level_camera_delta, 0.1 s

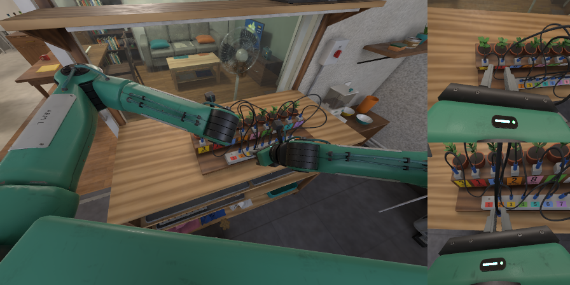R 164 459 348, -33 72 61, 88 0 47, 11. L 1 382 395, -8 72 69, 99 0 11, 25. Base. Head 6 49. Camera 607, 0 76 65, 100 0 0

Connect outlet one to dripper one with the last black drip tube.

R458531502501514501489 L468473494499504500500 B500500500 E500500
